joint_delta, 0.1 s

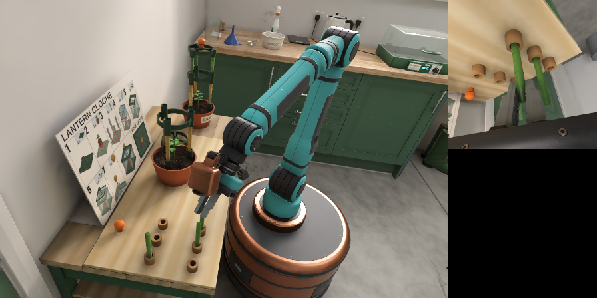R joints -58 -13 124 1 30 -1, 362 493 105, 32 54 -78, -85 52 0, 10. Camera 282 994 675, 7 -81 -58, -98 -15 10

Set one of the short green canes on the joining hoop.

R500497490500514501490
